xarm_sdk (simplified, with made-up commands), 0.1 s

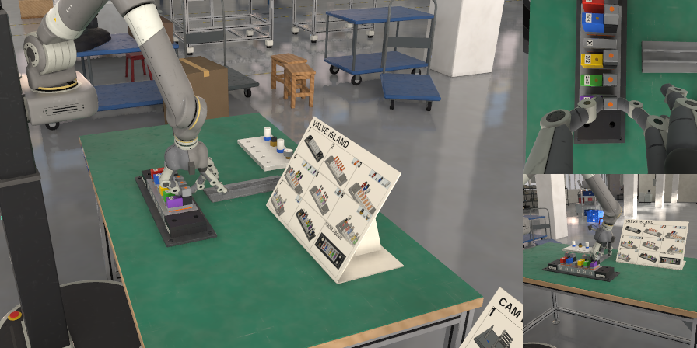R 304 -397 102, 8 36 -93, 99 -14 3, 19, tips 0 -22 174, 30 94 176, 0 20 178, -30 103 173. Base. Camera -183 -1741 809, 43 80 -42, 88 -47 0
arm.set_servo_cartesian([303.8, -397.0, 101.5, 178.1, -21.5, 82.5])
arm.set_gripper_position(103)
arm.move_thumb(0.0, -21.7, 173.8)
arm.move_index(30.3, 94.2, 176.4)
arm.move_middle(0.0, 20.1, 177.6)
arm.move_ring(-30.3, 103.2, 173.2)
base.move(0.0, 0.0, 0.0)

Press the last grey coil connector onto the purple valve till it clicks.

arm.set_servo_cartesian([303.9, -397.1, 94.0, 177.8, -21.5, 82.8])
arm.set_gripper_position(21)
arm.move_thumb(0.0, 4.2, 161.9)
arm.move_index(30.3, 94.8, 175.6)
arm.move_middle(0.0, -23.2, 152.6)
arm.move_ring(-30.3, 108.1, 169.9)
base.move(0.2, 0.0, 0.0)
